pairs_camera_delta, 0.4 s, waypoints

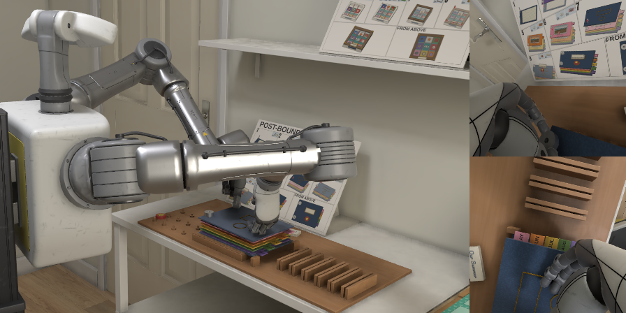R 61 148 1690, -33 20 92, 13 98 -17, 39, tips 14 23 134, 25 78 136, 7 78 135, -11 79 131. L 4 142 1835, -3 97 26, 5 26 -96, 10, tips 17 -32 122, 18 -69 124, 7 -47 77, -11 -44 68. Base. Camera 697, 3 -97 -26

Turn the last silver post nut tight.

R: position x=+0 y=+8 z=+1 rotation rx=+0.4 ry=+0.0 rz=+0.0 grip=+11 thumb thumb_x=+0 thumb_y=+0 thumb_z=+0 index index_x=+0 index_y=+0 index_z=+0 middle middle_x=+0 middle_y=+24 middle_z=+2 ring ring_x=+0 ring_y=+0 ring_z=+0 | L: position x=+1 y=+0 z=+2 rotation rx=-1.6 ry=+40.7 rz=+10.6 grip=-10 thumb thumb_x=+1 thumb_y=-8 thumb_z=-3 index index_x=+2 index_y=+9 index_z=-4 middle middle_x=+0 middle_y=+0 middle_z=-5 ring ring_x=+0 ring_y=-1 ring_z=-5 | base forward=+0 left=+0 turn_left=+0.0
